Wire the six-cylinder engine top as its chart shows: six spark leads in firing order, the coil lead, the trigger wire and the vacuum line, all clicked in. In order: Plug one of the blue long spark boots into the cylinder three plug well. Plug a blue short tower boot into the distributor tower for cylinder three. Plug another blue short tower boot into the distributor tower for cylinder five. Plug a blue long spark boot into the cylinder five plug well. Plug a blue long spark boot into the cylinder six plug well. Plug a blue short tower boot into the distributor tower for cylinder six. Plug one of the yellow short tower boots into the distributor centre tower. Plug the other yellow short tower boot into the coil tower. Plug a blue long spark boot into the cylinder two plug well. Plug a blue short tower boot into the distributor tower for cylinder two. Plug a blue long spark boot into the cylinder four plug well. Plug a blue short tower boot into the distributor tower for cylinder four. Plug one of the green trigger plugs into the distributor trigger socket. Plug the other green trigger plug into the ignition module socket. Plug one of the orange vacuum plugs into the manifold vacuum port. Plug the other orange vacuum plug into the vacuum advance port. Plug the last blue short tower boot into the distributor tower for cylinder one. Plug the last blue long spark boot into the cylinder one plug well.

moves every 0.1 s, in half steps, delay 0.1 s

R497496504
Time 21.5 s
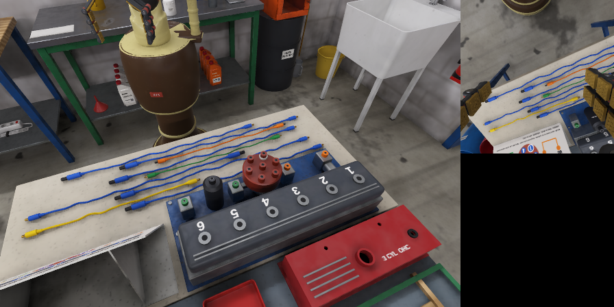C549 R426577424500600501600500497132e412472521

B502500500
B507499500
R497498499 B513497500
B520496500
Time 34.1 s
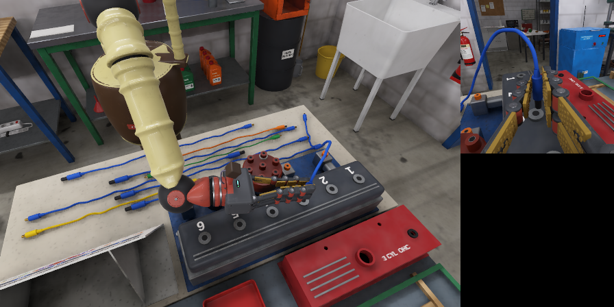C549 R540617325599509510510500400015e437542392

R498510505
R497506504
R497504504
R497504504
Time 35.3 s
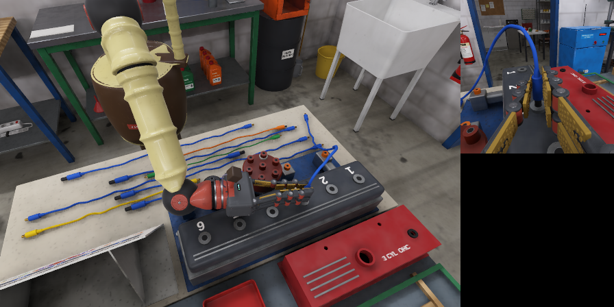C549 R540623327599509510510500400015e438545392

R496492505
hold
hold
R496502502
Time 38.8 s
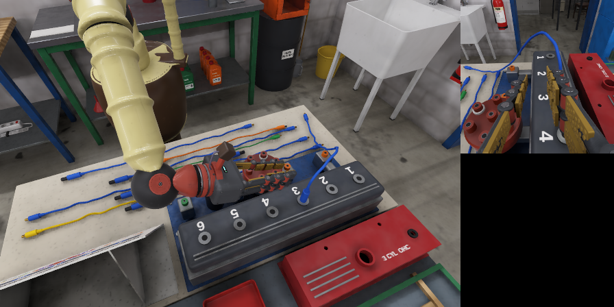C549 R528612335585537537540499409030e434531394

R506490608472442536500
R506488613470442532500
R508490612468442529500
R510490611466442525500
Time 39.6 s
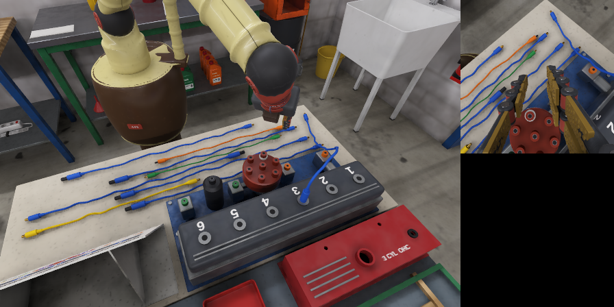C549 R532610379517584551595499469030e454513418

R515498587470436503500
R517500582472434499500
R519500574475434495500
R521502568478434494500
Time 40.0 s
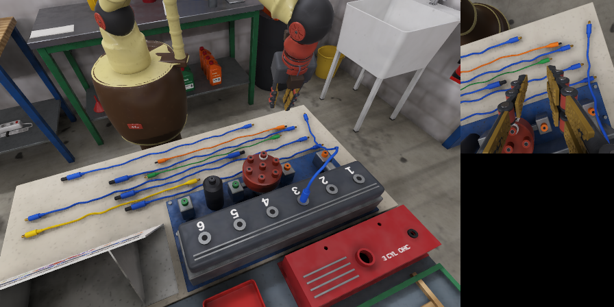C549 R536611397495594533599500515030e460506434

R521504564482434492500
R522504558485432490500
R523506551488432491500
R523506547490432490500
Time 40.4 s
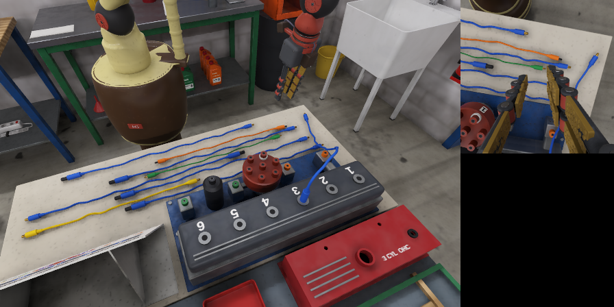C549 R541612409489598517583500555030e463502447

R526508543493432490500
R525506539495432491500
R528510535496432493500
R528510530498430492500
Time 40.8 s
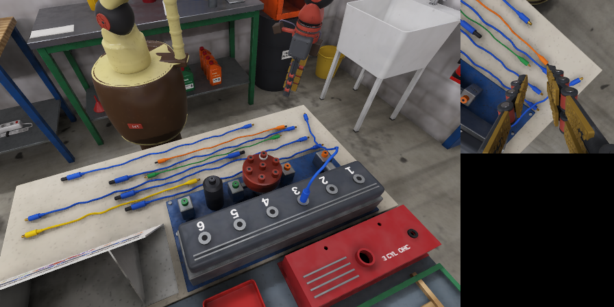C549 R546614418490599505545500589030e464501454

R529510528499430494500
R529510525499430494500
R530510522500430496500
R531510520501430497500
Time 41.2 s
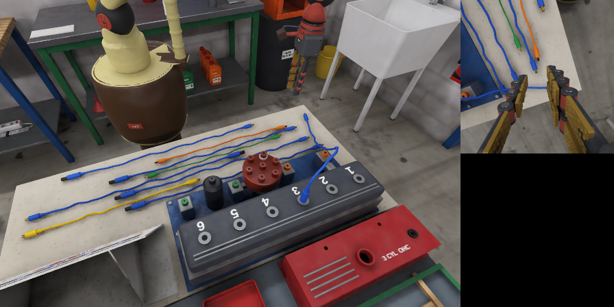C549 R554617424494600499489500599030e467503458

R531510520501432497500
R531512520501432497500
R529510521503430496500
R529510521503430496500
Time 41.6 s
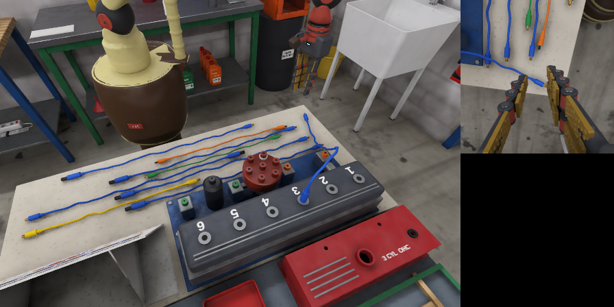C549 R561621428496600498442500581030e472506459

R531510520501430497500
R531514520501430497500
R531520520501430497500
R529534516503434496500
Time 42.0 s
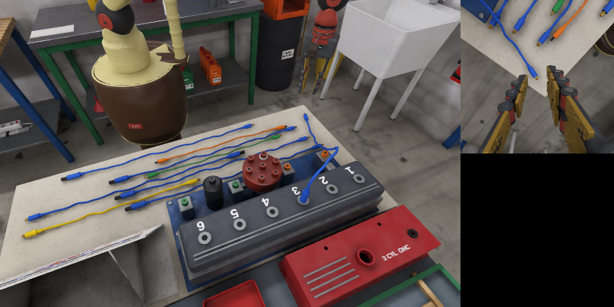C549 R568624432498600499409499542030e476510460

R524560514502446499500
R515578510502462499500
R507576508
R499552503501496497500
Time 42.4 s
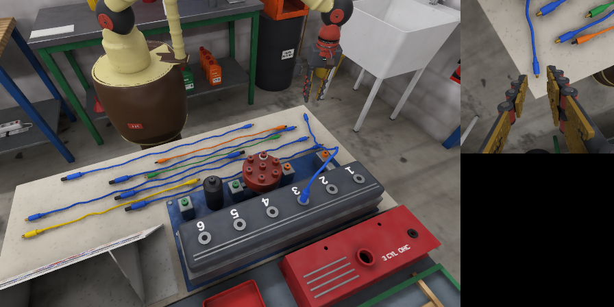C549 R574636434499600500400499503030e483519459

R496522502499500498500
hold
hold
R496508502500500500490
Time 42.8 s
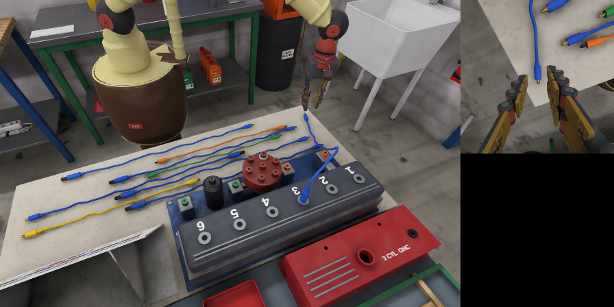C549 R574643434500600500400500501030e484522459

R496518500
R496528500
R496532500
R494538501499498498500
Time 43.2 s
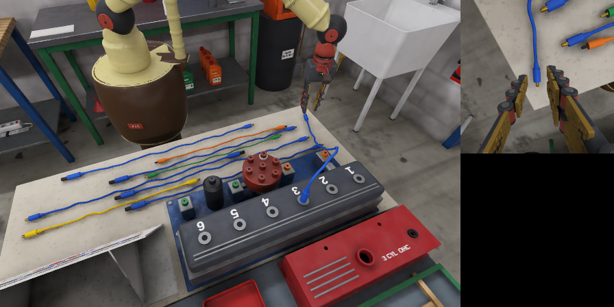C549 R574646434499600500400499500030e485524459

R496538500
R496534502
R496528502
R498520501
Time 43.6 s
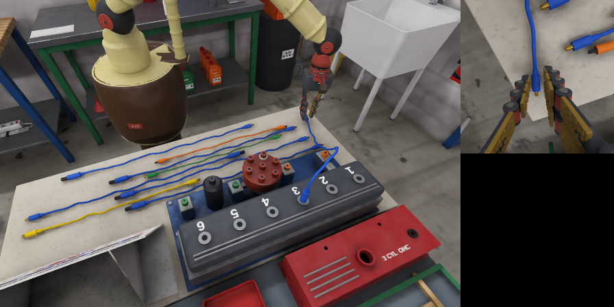C549 R573656434500600500400500500020e487528458

R498514501
hold
hold
hold
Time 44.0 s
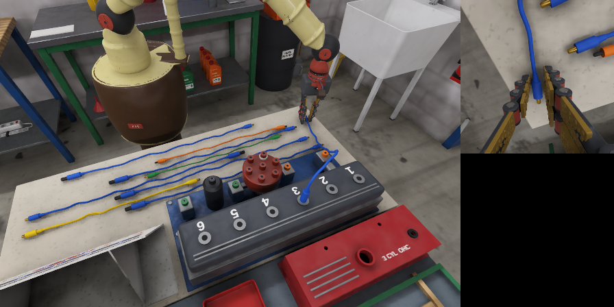C549 R573660434500600500400500500020e488531458

hold
hold
R497496504500500500480
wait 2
R498496501
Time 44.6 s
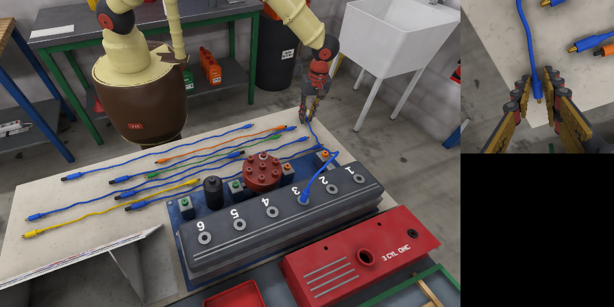C549 R573660434500600500400500500020e488530458

hold
hold
hold
hold
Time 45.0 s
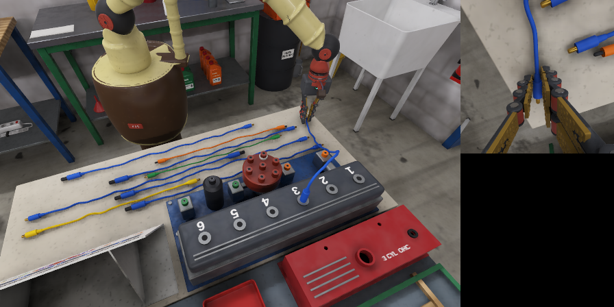C549 R573660434500600500400500500013e488531458

hold
R496476502
R496452500496500500500
R490426490482500501500
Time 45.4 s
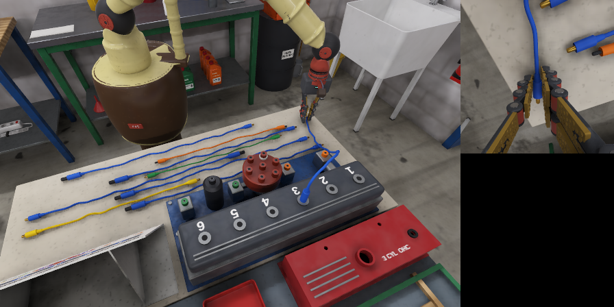C549 R573657434500600500400500500012e488530458

R481416478468500499500
R470418457456500499500
R457428437450500500500
R447440419448500501500
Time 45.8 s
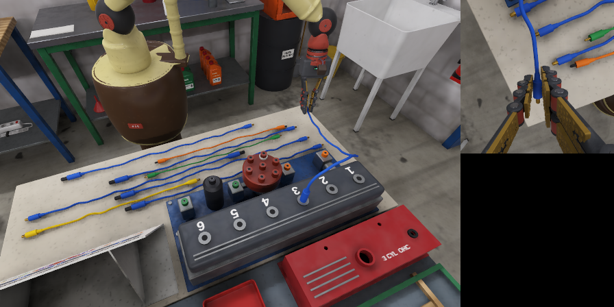C549 R568642427501597476400501499012e481518463

R444448410448500501500
R442452406448502501500
R441452407448502501500
R442452409447500499500
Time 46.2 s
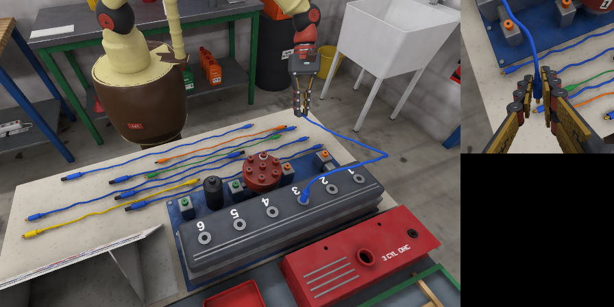C549 R557631408501583444400500499012e474511466

R442452409447500499500
R441452407447502499500
R441454407449502498500
R441456407450500500500
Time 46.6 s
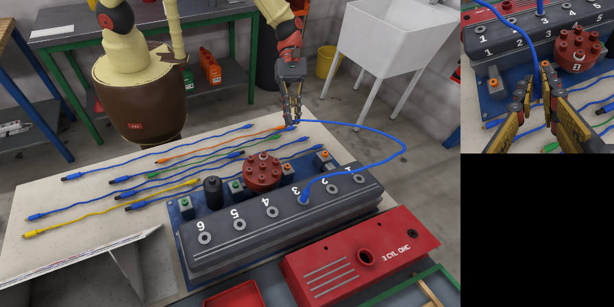C549 R546623391501561421400500499012e469510465

R441456407450500500500
R443458408449500498500
R447466410451500497500
R455486417456500499500
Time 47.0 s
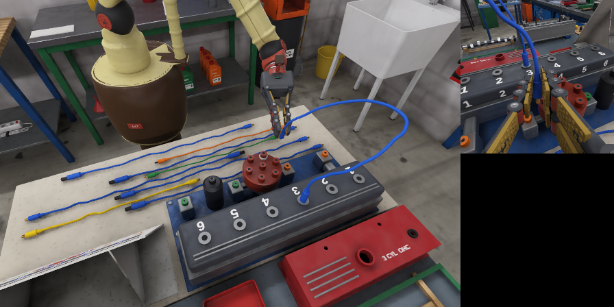C549 R533614369502527404400500498012e466514460

R464506424461500499500
R478526442470500500500
R489536463481500499500
R496524484490500499500
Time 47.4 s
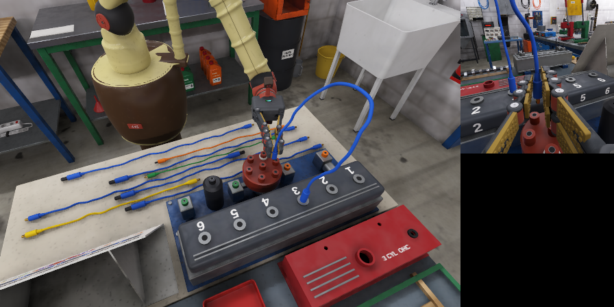C549 R527617354502503400400500498012e469526450

R497510499
R496498502
Re502516499
hold
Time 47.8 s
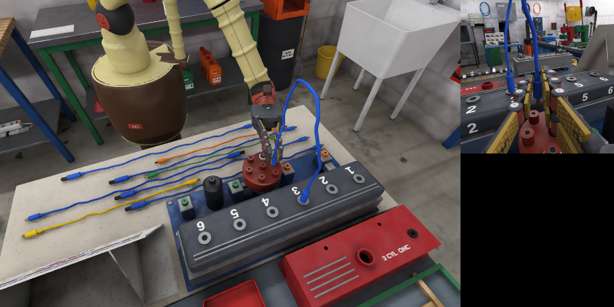C549 R527619353502500400400500498012e471531447

hold
hold
hold
hold
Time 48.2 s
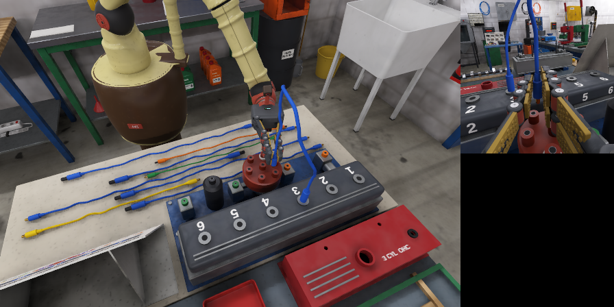C549 R527620352502500400400500498012e471532447

hold
hold
R504504503
R509512500
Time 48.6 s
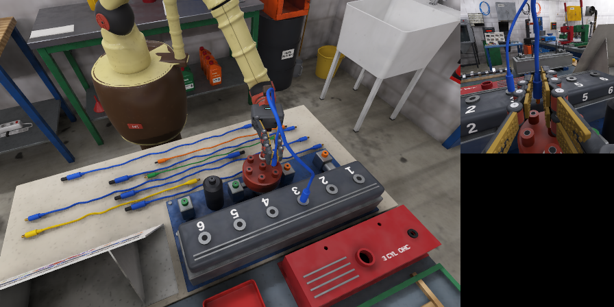C549 R527619352502500400400500498012e471532447

R511516499
R507514501
R501512502
R497508504
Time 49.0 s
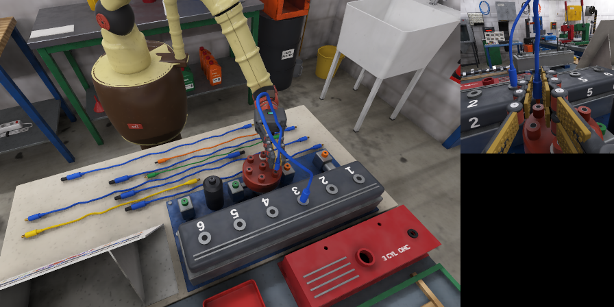C549 R529624352502500400400500498012e473536447

R496508502
R499506503
R498504501
hold
